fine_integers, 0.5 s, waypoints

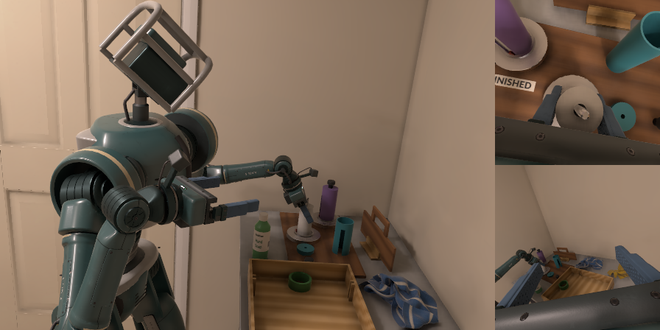R 335 -203 1269, 56 83 -7, 83 -56 -1, 110. L 362 577 896, 49 16 -86, 31 -95 0, 48. Base. Camera 602 -992 1619, -28 90 -33, 95 32 7
33545,-20257,126887,-16998,-8897,-15743,11000,36170,57742,89610,-29087,-4605,-8101,4775,0,0,0

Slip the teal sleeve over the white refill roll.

33585,-20275,126881,-16998,-8894,-15740,11000,36171,57741,89511,-29085,-4602,-8100,6376,-17,-5,0
